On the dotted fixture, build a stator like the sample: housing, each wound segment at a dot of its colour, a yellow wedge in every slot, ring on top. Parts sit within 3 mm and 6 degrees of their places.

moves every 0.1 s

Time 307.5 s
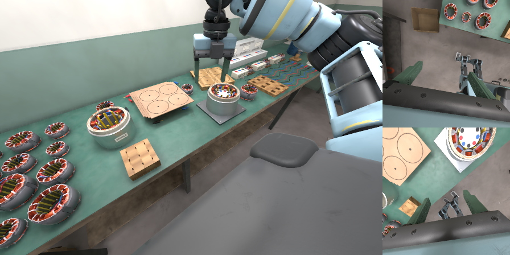C547 R518556354500600500599500510080e588524334 L392512198500600500580500560110e415492133 E464548

hold
hold
hold
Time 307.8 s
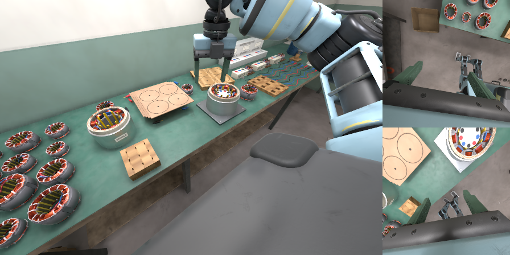C547 R518556354500600500599500510080e588524334 L392512198500600500580500560110e415492133 E464548

done
